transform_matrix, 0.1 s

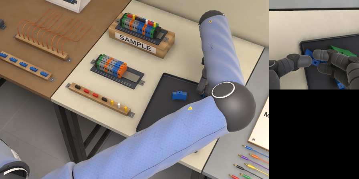R 897 -183 866, -1 0 -100, -98 -21 1, 6, tips 0 -16 158, 15 7 158, -15 18 160. Base. Camera 27 -706 2181, 40 44 -80, 72 -69 -2
matrix: 0.210 -0.978 -0.008 0.897 -0.978 -0.210 -0.004 -0.183 0.002 0.009 -1.000 0.866; gripper: 0.006; thumb: 0.000 -0.016 0.158; index: 0.015 0.007 0.158; middle: -0.015 0.018 0.160
base: 0.000 0.000 0.000

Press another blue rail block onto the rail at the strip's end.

matrix: 0.211 -0.978 -0.007 0.896 -0.978 -0.211 -0.005 -0.182 0.004 0.008 -1.000 0.882; gripper: 0.000; thumb: 0.000 -0.011 0.156; index: 0.015 0.006 0.158; middle: -0.015 0.012 0.157
